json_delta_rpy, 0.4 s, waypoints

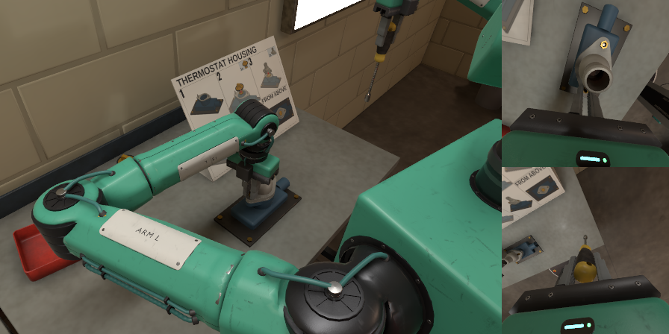R 538 -396 363, 0 0 -100, -1 -100 0, 33. L 467 66 103, 0 -1 -100, -92 -40 0, 9. Base. Camera -11 444 738, 58 -46 -67, -57 -82 6

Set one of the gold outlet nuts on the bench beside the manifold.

{"right": {"position": {"x": -0.1, "y": 0.0, "z": 0.4}, "grip": 0.21}, "left": {"position": {"x": -0.7, "y": -0.1, "z": 0.3}, "rotation": {"roll": 0.1, "pitch": 0.1, "yaw": 8.0}, "grip": 0.00}}
